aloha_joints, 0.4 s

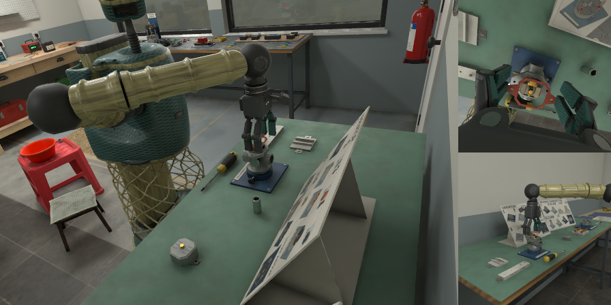R joints 125 51 67 104 -68 -90 50, 712 -266 135, 0 0 -100, -2 -100 0, 90. Torso joints 466. Camera 1047 -978 574, -46 73 -51, 88 46 -13
[2.179, 0.886, 1.167, 1.814, -1.190, -1.568, 0.870, 0.80, 0.466]

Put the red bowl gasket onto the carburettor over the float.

[2.172, 0.883, 1.159, 1.820, -1.195, -1.553, 0.885, 0.80, 0.466]
